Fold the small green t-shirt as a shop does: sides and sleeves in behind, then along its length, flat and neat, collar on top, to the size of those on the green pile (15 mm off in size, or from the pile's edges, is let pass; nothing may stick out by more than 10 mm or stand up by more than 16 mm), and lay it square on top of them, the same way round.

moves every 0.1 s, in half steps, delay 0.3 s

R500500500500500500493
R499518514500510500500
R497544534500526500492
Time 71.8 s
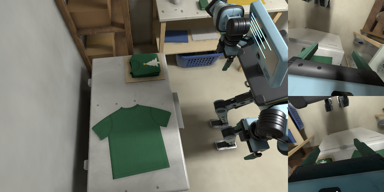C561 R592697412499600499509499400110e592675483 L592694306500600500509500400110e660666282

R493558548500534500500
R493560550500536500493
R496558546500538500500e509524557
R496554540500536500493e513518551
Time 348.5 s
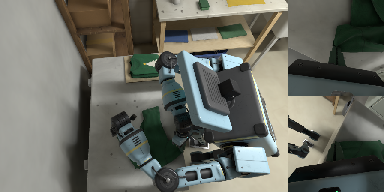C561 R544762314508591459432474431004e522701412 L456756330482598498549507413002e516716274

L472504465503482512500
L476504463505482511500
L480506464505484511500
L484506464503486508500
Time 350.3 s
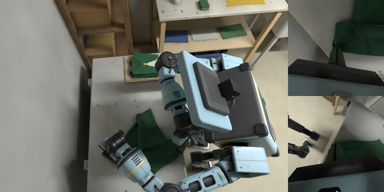C561 R544762314508591459432474431004e522701412 L442760308463593496572526436002e520721260

L485504494499500508500
L485508492499500506500
L485510494
L488508497500500504500
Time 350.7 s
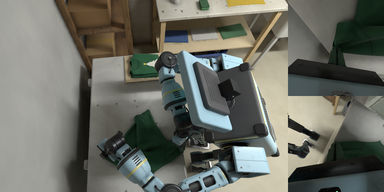C561 R544762314508591459432474431004e522701412 L439759307456590495570531436002e520720259

L494504499
hold
hold
hold
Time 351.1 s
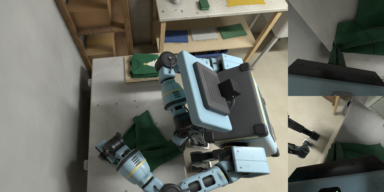C561 R544762314508591459432474431004e522701412 L436761306454589495569532435002e520721259

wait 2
R500508500
R498514502500500500510
R498512502500500500506
R498506500500500500511
R498498500
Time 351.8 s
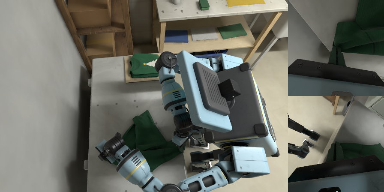C561 R544763314508591459432474431005e522701412 L436761305454588495569533435002e520722259

R500490502500500500506
R499476508502500500500
R499464514504502500500
R494464521504504498500
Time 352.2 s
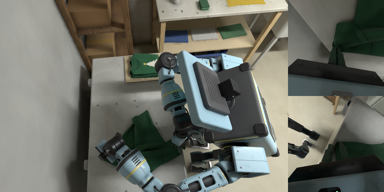C561 R543764314508591459432475431026e522702412 L436761305454588495569533436002e520722259

R489472531506506499500
R484476539506508497500
R481476542506510497503e508480537
R479478546508512497500
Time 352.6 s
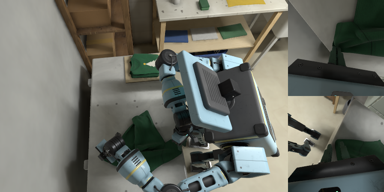C561 R543757317507592461431476432026e523699415 L436761305454588495569533435002e520722259

R479480550508512497500
R478484556508514497500
R474486560510518497500
R473488566512518497500
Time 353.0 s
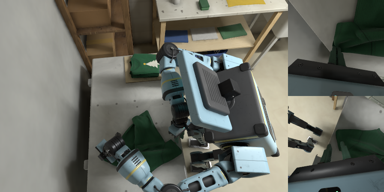C561 R538752328506594466424482437029e525694425 L436761305454588495569533435002e520722259

R473490568514518497500
R471490569512520497500e521482548
R470490571512520497500e521486548
R470492571512520497500e519494546 L500500500
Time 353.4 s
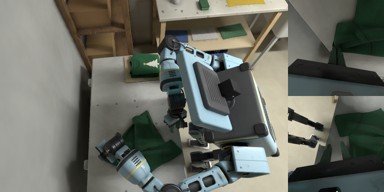C561 R533749340505596471418487445029e527693433 L436761305454588495569533435002e520722259

R470494571512520497500
R470494571514520497500
R470496571514520497500
R473498568512518499500
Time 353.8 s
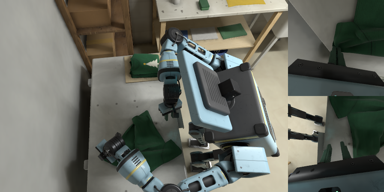C561 R526747356503598480410494457029e531690444 L436761305454588495569533435002e520722259

R473500566510516499503
R473502562510516501500
R476502558510516501500
R478502552510514501500
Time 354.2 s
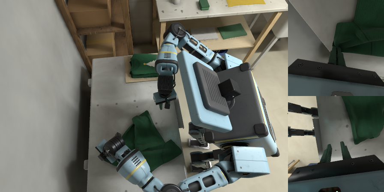C561 R519746373502599489404499473029e536691456 L436761305454588495569533435002e520722259

R479504550510512501500
R481504544508512501500
R484504539506510501500
R490502523504506500500
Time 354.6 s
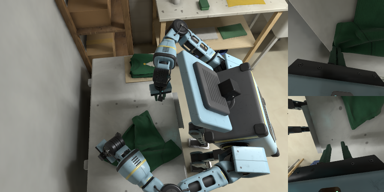C561 R514746385501600495401500483032e539692461 L436761305454588495569533435002e520722259

hold
R500500500
hold
R498500498
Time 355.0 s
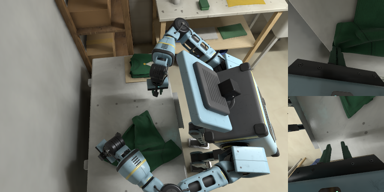C561 R511747393500600500401500490032e541693464 L436761305454588495569533435002e520722259

R490502485500496500500
R481504470500490500503
R476508461500488500500
R474510459500488500500
R472516459500486500500
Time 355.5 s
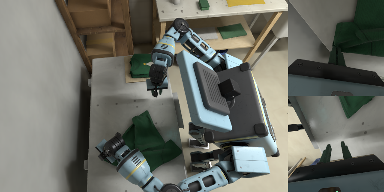C561 R510747391500600500401500489032e540693463 L436761306454588495569533435002e520722259

R472520459500484500500e474508459
R472524459500484500500e476508459
R472528461500484502503e478510461
R477534467498482502500
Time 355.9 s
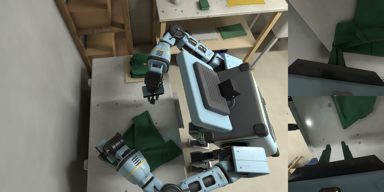C561 R504750383500600500402500479035e534694454 L436761305454588495569533435002e520722259

R482540476498484500500
R489538487500490500500
R496536496500494500500
R500530500
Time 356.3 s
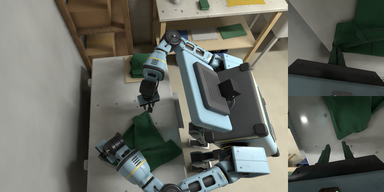C561 R499756374500600500406500466038e528697446 L436761305454588495569533436002e520722259

R502524500
R500518500
R500514500
R500510500
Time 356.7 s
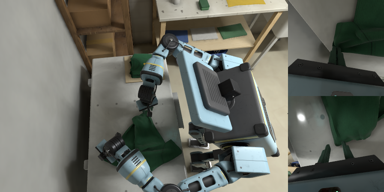C561 R497764372501600500408501461038e526702444 L436761305454588495569533435002e520722259

R500506500500500500497
R498504500
R496504500500500500497
R496504498
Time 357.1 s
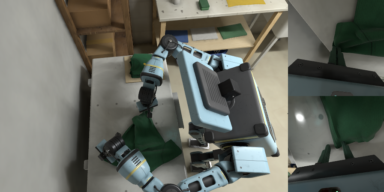C561 R497767372500600500408500461038e526703444 L436761305454588495569533435002e520722259

R496504498500500500497
R494504497
R494502499500500500497
R496502500
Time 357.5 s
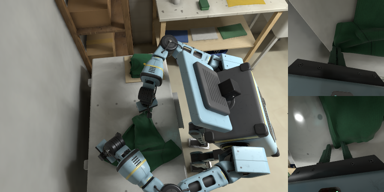C561 R497767372500600500408500461032e526704444 L436761305454588495569533435002e520722259

R496504498502500500497
R496504498
R496502498500500498497
R494502499
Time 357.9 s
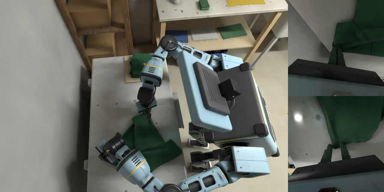C561 R496767372500600500408500461026e525704443 L436761305454588495569533435002e520722259

R496504500500500500497
R496504500
R498502500500500500497
R498504500
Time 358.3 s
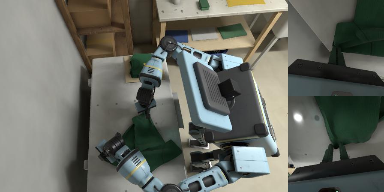C561 R495767371500600500408500461020e525704442 L436761305454588495569533435002e520722259

R500504500500500500497
hold
R500502500500500498497
hold
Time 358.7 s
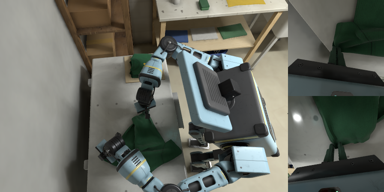C561 R494767371500600500408500461014e525704442 L436761305454588495569533435002e520722259

R500504500500500500497
hold
hold
hold
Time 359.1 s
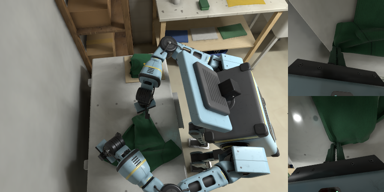C561 R494767371500600500408500461007e525704442 L436761305454588495569533435002e520722259

R502492502500502498500
R504480504
R506472505500504500500
R509472507500506500500
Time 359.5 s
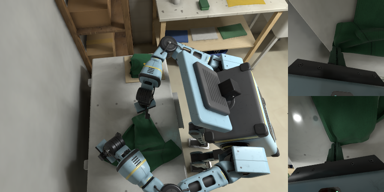C561 R494767371500600500408500461003e525704442 L436761305454588495569533435002e520722259

R511476509500506500500e511476509
R513480511502506500500e511480511
R517482514502508500500
R522486518500510500500
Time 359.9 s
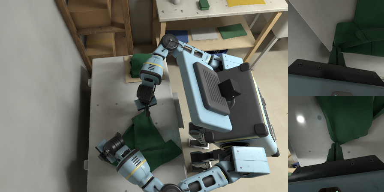C561 R496762372500600500406500465002e526702443 L436761305454588495569533435002e520722259

R528488523500512500500
R532490523500512500500
R534494524500510500500
R530498523500510498500
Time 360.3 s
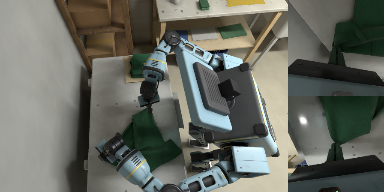C561 R501758377500600500404500472002e529698449 L436761305454588495569533435002e520722259

R528502521500512498500
R526508519500512500500
R524512517500510500500
R521514514500510500500
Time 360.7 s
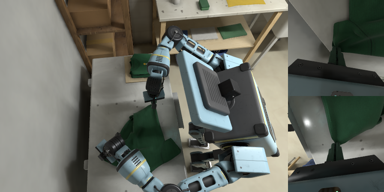C561 R507757381500600500402500479002e532697454 L436761305454588495569533435002e520722259

R519514514500510500500
R517512512500508498500e509496511
R509508507e506494505
Re502498502
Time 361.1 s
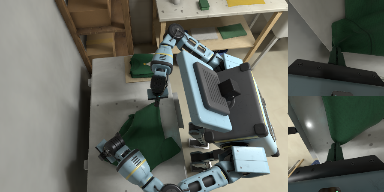C561 R512760385500600500401499487002e535697458 L436761305454588495569533435002e520722259

hold
hold
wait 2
R506498499 L502500500
R512496499502502498500 L506500499
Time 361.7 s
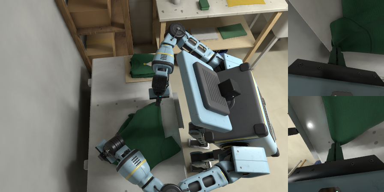C561 R514761386500600500401500490002e536697460 L436761305454588495569533435002e520722259

R516496502 L510500499
R518496500500502496500 L510502499500500498500
R518496500501504494500 L510502501
R518498500501504494500 L510502501500500498500
R520498498500504496500 L510502499
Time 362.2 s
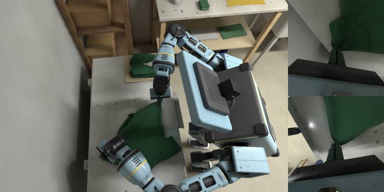C561 R516760386501600501400501491002e536696460 L437761305454588495569533435002e521722258

R521500496500504496500 L508502499502498498500
R519500494501506494500 L508502501
R517502494501506492500 L508504501500500498500
R517502492503506494500 L508504499500500496500
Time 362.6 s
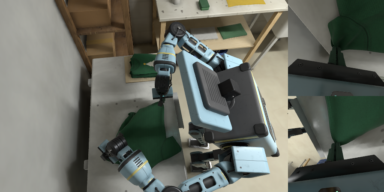C561 R520760386505600501400505493002e536696460 L439761305455589495569532435002e521722257

R517502490503508494500 L508506499500500496500
R515502490501508494500 L506506501500500496500
R513504491500506496500 L504506500
R511504491500504496500 L504506500500500498500
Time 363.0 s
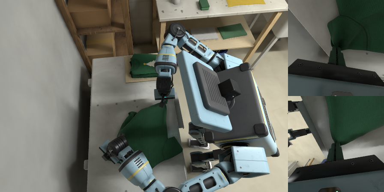C561 R524760384509600501400509498002e536696459 L441762305457590496571531436002e521722256

R509502491500504496500 L504506500500500498500
L502504500500500498500
R500500498
hold
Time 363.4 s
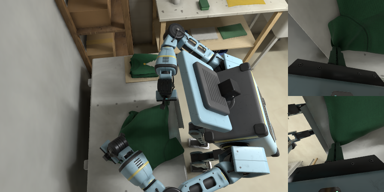C561 R527761382513599501401513503002e534696457 L442763306459591496571529436002e521723256

hold
L496504498500500496500
L494510497501500492510
L494508499501500494508
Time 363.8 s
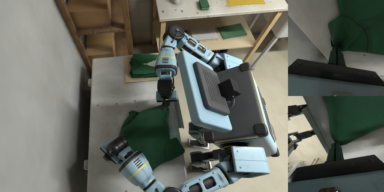C561 R528761381514599501401514504002e534696456 L443764306460591496571529436002e521723256

L494500501500500496511
L494494503500500496500
L493488505500500496512
L497474510498500496500
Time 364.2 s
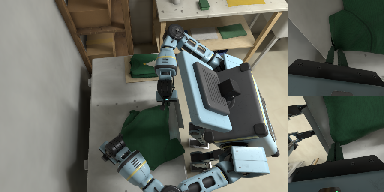C561 R528761381514599501401514504002e534696456 L442765305464593496573526436012e521723258

L502464516501500494500
L507466525503498494500
L511474531503498494500e491480525
L512478537503498492500e495480526
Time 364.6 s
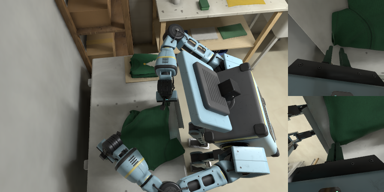C561 R528761381514599501401514504002e534696456 L441760308468595497574523436024e519721263

L514478542505496492500
L517480546505496490500
L519486550505496490503
L520492554505496490500
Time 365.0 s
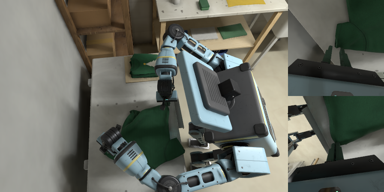C561 R528761381514599501401514504002e534696456 L443755314472596499576521438024e518717267

L522496557505496492504
L526500561503496492500
L528500563503496492500
L527500565503496492500e496492542
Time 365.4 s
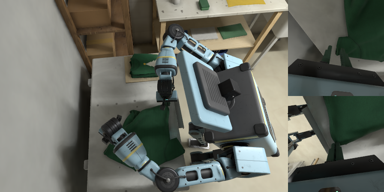C561 R528761381514599501401514504002e534696456 L447752326479598501579518441028e516716275

L528500563503496494500
L530500563501496494500
L531500564503494492503
L530502561503494492500
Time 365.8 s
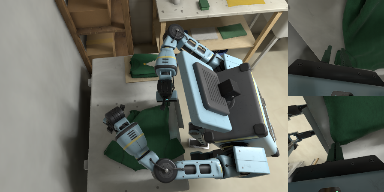C561 R528761381514599501401514504002e534696456 L453752340484599503582515444028e515715283

L528502557501496494500
L527502553501496494500
L527506551
L525512547500498496500
